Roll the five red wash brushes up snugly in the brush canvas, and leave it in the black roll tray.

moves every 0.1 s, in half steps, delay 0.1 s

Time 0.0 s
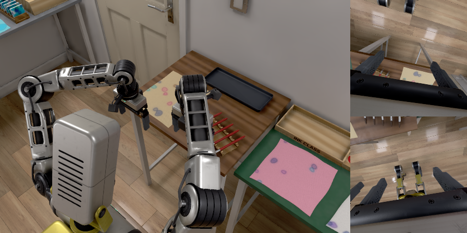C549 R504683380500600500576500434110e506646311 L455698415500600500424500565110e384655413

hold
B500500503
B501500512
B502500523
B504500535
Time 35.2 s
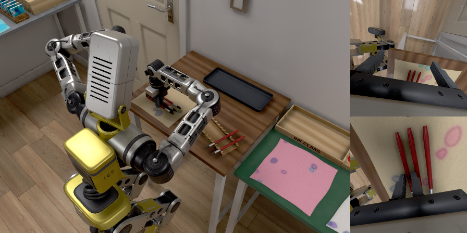C549 R471751483500600500568500573019e522695431 L432727510500600500569500572110e363691514

hold
hold
hold
R501486497
R506472493
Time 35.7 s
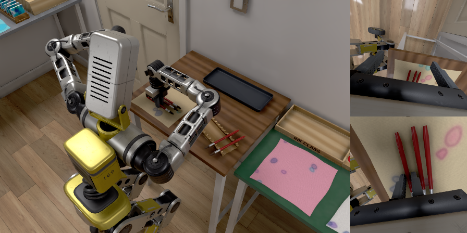C549 R471751483500600500568500573014e522696431 L432727510500600500569500572110e363691514

R517458484
R530452472500502500516e524470468
R547448457500516500500e539466449
R563452443500534500500e550470434
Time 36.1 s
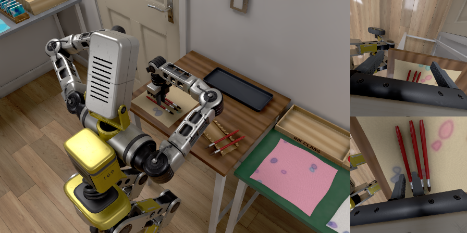C549 R475743480499600500569500573029e525691428 L432727510500600500569500572110e363691514

R573458435500552500500
R575466430500564500500
R577474429498570501500
R577478429498570501500
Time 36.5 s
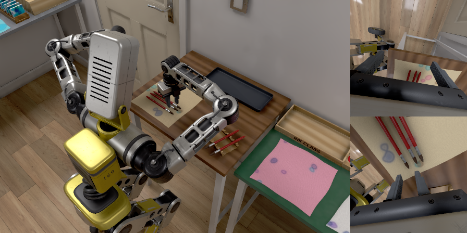C549 R492733465500600501592500539030e539686406 L432727510500600500569500572110e363691514

R577482429497568499500e535488403
R579486428497568499500e528492402
R579488428500570500500e523502399
R579492428500570500500e519510399
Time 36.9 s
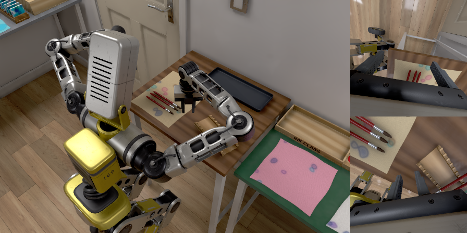C549 R506730452500600501600500495030e545684391 L432727510500600500569500572110e363691514

R579496428498570501500e511514402
R579498428497568499500e505518407
R573502435497568499500e500520418
R563506443499566498500e497520430
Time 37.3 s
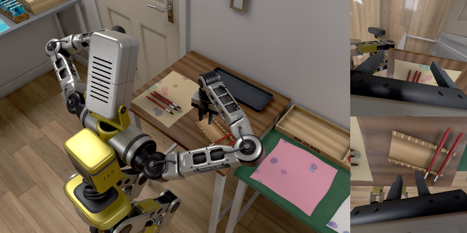C549 R523729436500600501584501446030e547687369 L432727510500600500569500572110e363692514

R547512457500558500500e495516446
R533514469500544500500e496516465
R517510484499524498500
R507504495499508498500
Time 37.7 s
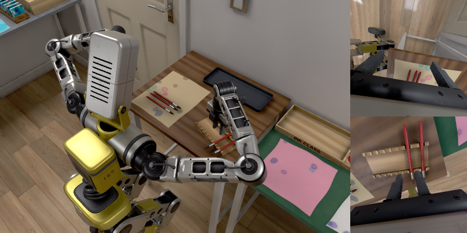C549 R534731427500600501554501416030e547691357 L432727510500600500569500572110e363691514

hold
hold
R507512506
R513528510
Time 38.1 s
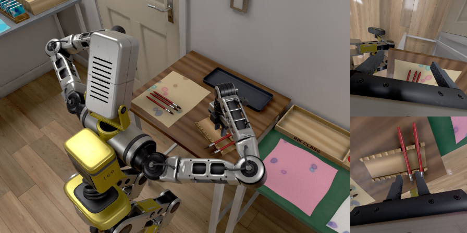C549 R535732426501600501551500414030e547692356 L432727510500600500569500572110e363691514

R517546510
R515556509
R511554506
R505546502
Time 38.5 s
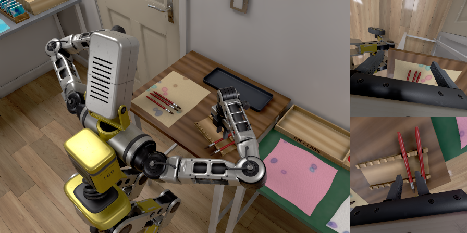C549 R538740428500600500551500414030e548695357 L432727510500600500569500572110e363691514

R503532501
R500520500
hold
R500502500
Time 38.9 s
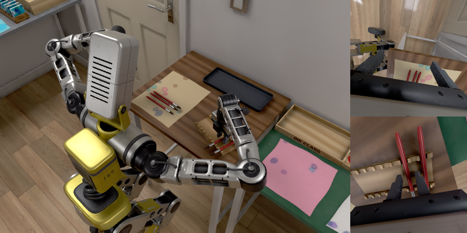C549 R538748428501600500551500414030e548698357 L432727510500600500569500572110e363691514

hold
R500500500500500500470
hold
hold
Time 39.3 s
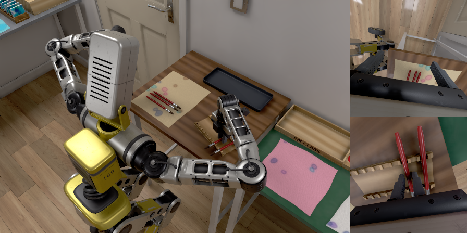C549 R538748428501600500551500414009e548698357 L432727510500600500569500572110e363691514

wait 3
R498490501
R493478505
R482466514e500478520
R471462523500498500500e500470530
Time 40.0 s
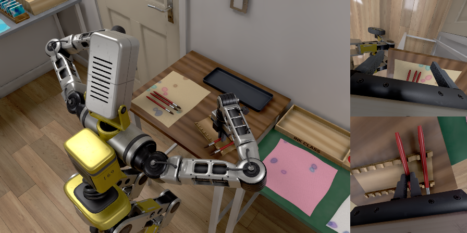C549 R538746429501600500552500414009e548697357 L432727510500600500569500572110e363691514

R452464535500484500500
R435468547501466502500
R425474555500448500500
R422480556500436500500
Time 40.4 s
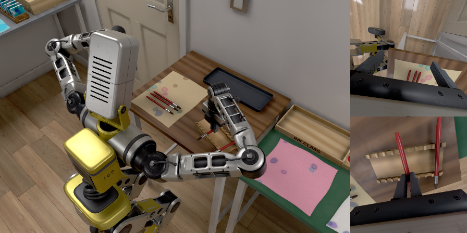C549 R526737437500600501565500424009e548690371 L432727510500600500569500572110e363691514

R420486557500430500500e490476584
R421490559501430502500e484478587
R419494560501432502500
R419500560500432500500
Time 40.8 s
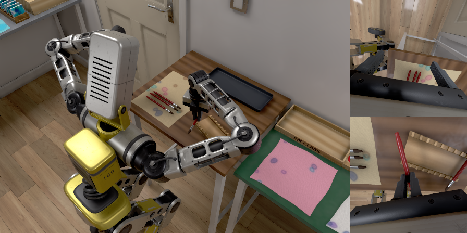C549 R509734450500600500594500466009e545685390 L432727510500600500569500572110e363691514

R421504559500430500500
R421508559501430502500
R420512557501432502500e457502585
R420518557500432500500
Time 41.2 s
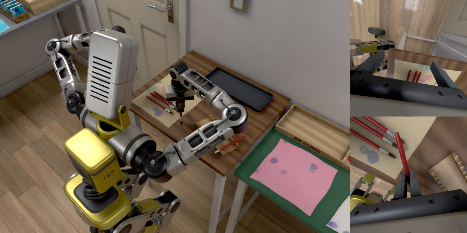C549 R491736462500600500599501517009e537686410 L432727510500600500569500572110e363691514

R422524558502432499500
R425530555503432501500
R433536547501442502500
R445540540500456500500
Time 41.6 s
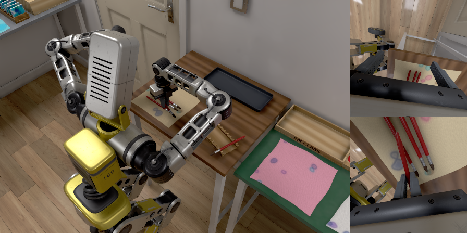C549 R477740473500600500582500557009e529689423 L432727510500600500569500572110e363691514

R464542528502476499500
R478538516
R490528506501498502500
R497516503500500500510
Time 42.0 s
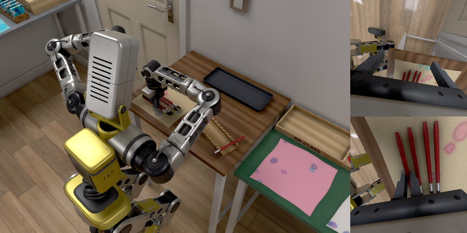C549 R468750479500600500568500573009e522695431 L432727510500600500569500572110e363691514

R501508502500500500505
hold
hold
hold
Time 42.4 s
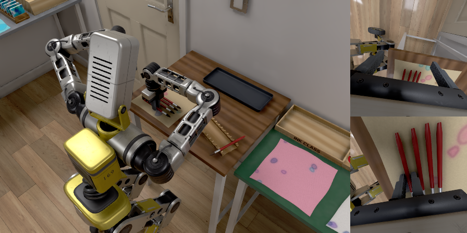C549 R468751479500600500568500574014e522696431 L432727510500600500569500572110e363691514

hold
R503486497e502486495
R508470492e504478490
R520456481e517476478
